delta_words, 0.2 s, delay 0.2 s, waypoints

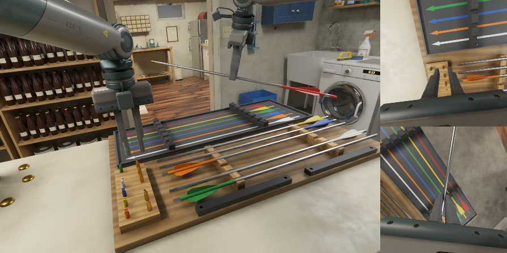R 146 168 785, -10 96 27, 39 -22 89, 8. L -166 274 482, 0 100 0, 93 0 36, 24. Base. Camera 373, -3 42 91, 100 7 0

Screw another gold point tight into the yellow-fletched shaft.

R left 70 down 50 away 60 tipaway 9 ccw 35 tipright 10 close 8 L right 0 tipaway 0 B500500500
